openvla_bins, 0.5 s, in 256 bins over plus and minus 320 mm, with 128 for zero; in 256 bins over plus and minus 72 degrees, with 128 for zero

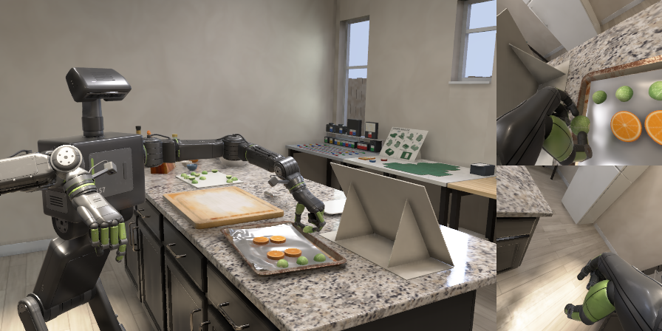R -308 194 957, -1 98 18, 84 10 -54, 30, tips 15 15 125, 15 78 125, 7 44 74, -9 41 66, -21 39 60. L 198 214 1403, 0 98 18, -78 -12 61, 17, tips 17 -23 107, 18 -67 108, 6 -45 67, -10 -42 59, -22 -41 54. Base. Camera 534, 0 -98 -18

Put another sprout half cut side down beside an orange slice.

128 128 128 128 128 128 80 128 128 128 128 128 128 128 128 128 128 128 128 128 128 128 130 129 123 128 128 128 36 128 128 128 128 128 128 128 128 128 128 128 128 128 128 128 128 128 128
